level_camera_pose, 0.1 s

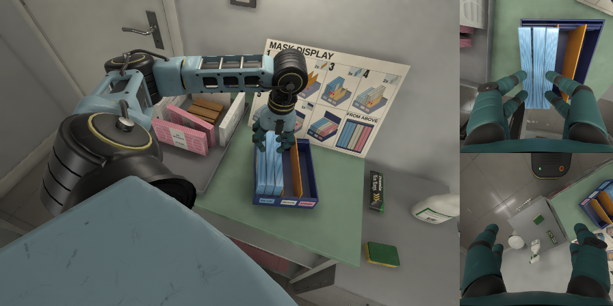R 405 233 39, 0 100 0, -62 0 78, 112, tips 19 -66 131, 19 66 131, -19 66 131, -19 -66 131. L 112 482 376, -1 100 0, 100 1 -8, 27, tips 19 21 131, 19 -22 131, -19 -22 131, -19 22 131. Base. Head 51 54. Camera 639, 0 81 58, 100 0 0
R601558260500600500438500578112t500500500i500500500m500500500r500500500 L528621344499600500600501492027t500500500i500500500m500500500r500500500 B500500500 E500500

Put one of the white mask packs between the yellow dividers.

L523613356499600500599501484027t500499500
